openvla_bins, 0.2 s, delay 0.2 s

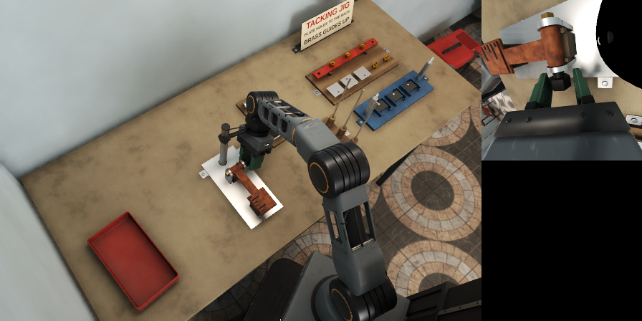R 28 1 1179, -16 81 56, -59 -54 60, 38. Base. Camera 1088, 8 -47 -88

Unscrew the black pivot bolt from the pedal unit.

128 128 128 138 120 132 0 128 128 128
